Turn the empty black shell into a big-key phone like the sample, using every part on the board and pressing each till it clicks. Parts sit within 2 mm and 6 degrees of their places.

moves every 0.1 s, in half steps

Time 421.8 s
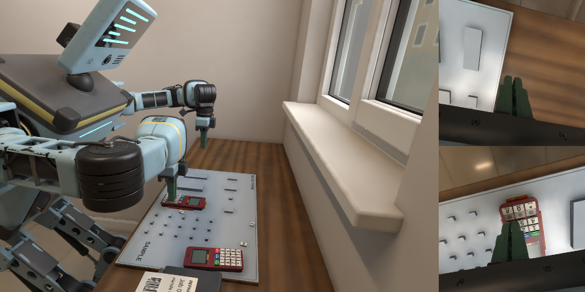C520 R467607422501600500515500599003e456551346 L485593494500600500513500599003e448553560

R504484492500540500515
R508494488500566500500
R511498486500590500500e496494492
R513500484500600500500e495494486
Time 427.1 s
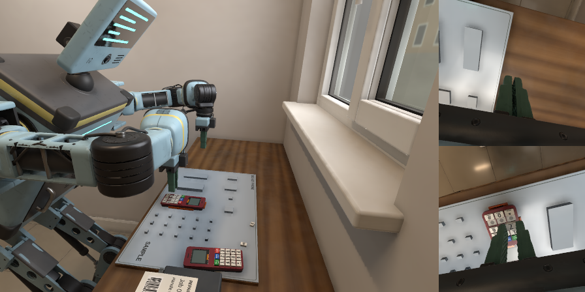C520 R466605431500600500514500599014e458549354 L485593494500600500513500599003e448553560

R500500500500498500500
hold
hold
R500512500
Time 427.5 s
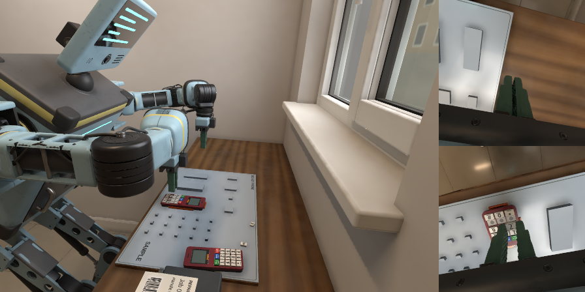C520 R466605431501600500513500599014e459549354 L485593494500600500513500599003e448553560

R500524500
R500526500
R500518500
R500510500
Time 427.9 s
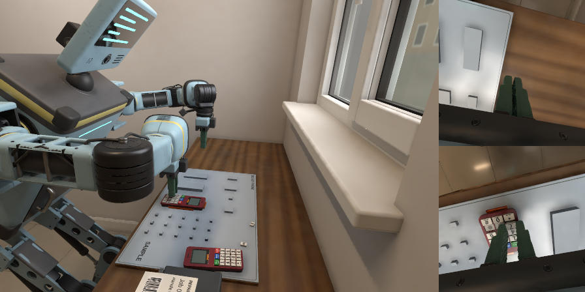C520 R466610431500600500513500599014e459551354 L485593494500600500513500599003e448553560

R500504500502500500514
R500502500502500500505
hold
hold
hold
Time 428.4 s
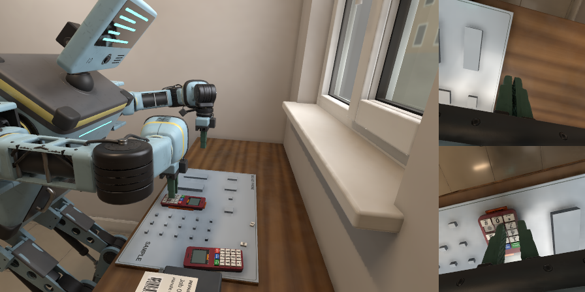C520 R466610431500600501513499599019e459552354 L485593494500600500513500599003e448553560

R500496500
R500492500
hold
hold
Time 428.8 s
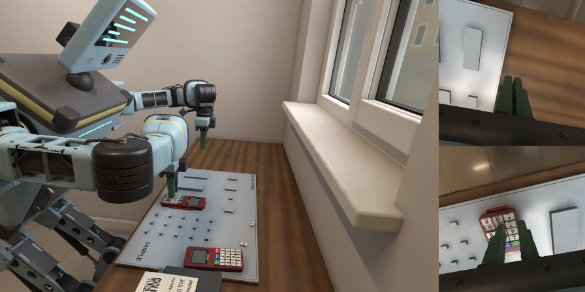C520 R466609431500600501513499599019e459551354 L485593494500600500513500599003e448553560

hold
R500500500500500500487
hold
hold
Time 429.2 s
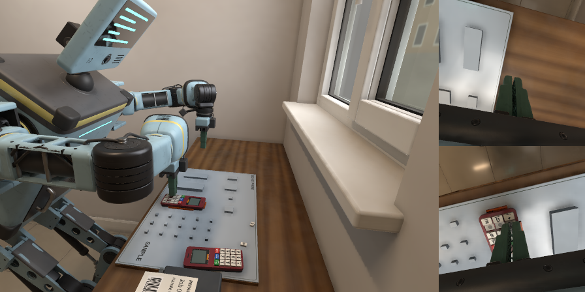C520 R466609431500600501513499599003e459552354 L485593494500600500513500599003e448553560

hold
R500502500
R498506500
R498508500
R500508500
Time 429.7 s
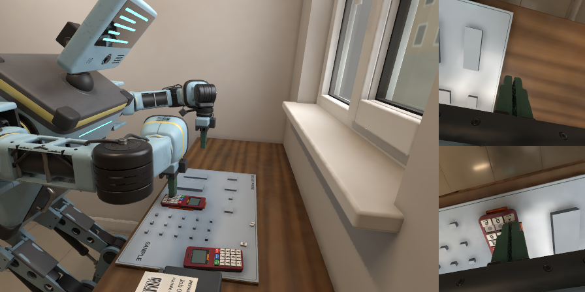C520 R466610431500600501513499599003e459552354 L485593494500600500513500599003e448553560

hold
R500504500
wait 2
R500490500
R502478496500502500500
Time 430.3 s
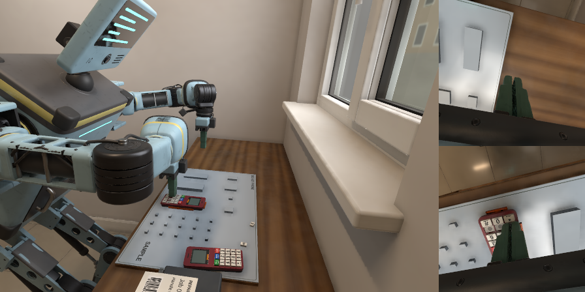C520 R466610431500600501513499599003e459552354 L485593494500600500513500599003e448553560

R517476485500514500500
R533484469500530500518
R556492448500552500500
R575498429500568500500
